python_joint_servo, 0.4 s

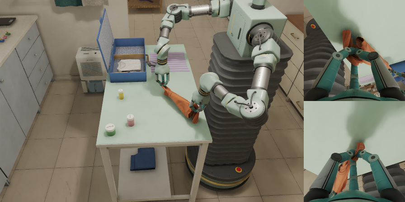R joints 84 12 -110 86 -114 77 28, 492 -9 932, -3 5 -100, -90 -43 0, 0, tips 0 -4 147, 2 9 146, -11 2 149. L joints 43 63 -72 137 -152 87 62, 331 226 931, 15 -21 -97, 96 28 9, 1, tips 0 5 147, 6 -1 148, -12 -7 151. Torso joints 497. Base. Camera 616 1196 1855, -4 -75 -66, -100 5 -1
right.servo_j([1.474, 0.208, -1.927, 1.496, -1.988, 1.353, 0.483])
right.gripper.move(0.000)
right.move_thumb(0.000, -0.004, 0.147)
right.move_index(0.002, 0.009, 0.146)
right.move_middle(-0.011, 0.002, 0.149)
left.servo_j([0.749, 1.097, -1.258, 2.388, -2.653, 1.525, 1.080])
left.gripper.move(0.001)
left.move_thumb(0.000, 0.005, 0.147)
left.move_index(0.006, -0.001, 0.148)
left.move_middle(-0.012, -0.007, 0.151)
torso.move(0.497)
base.move(0.000, 0.000, 0.000)

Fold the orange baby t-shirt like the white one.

right.servo_j([1.478, 0.200, -1.930, 1.498, -1.993, 1.359, 0.493])
right.gripper.move(0.049)
right.move_thumb(0.000, 0.027, 0.123)
right.move_index(-0.029, -0.017, 0.111)
right.move_middle(0.031, -0.018, 0.109)
left.servo_j([0.695, 1.091, -1.189, 2.389, -2.661, 1.561, 1.320])
left.gripper.move(0.051)
left.move_thumb(0.000, -0.026, 0.123)
left.move_index(-0.034, 0.020, 0.108)
left.move_middle(0.032, 0.018, 0.106)
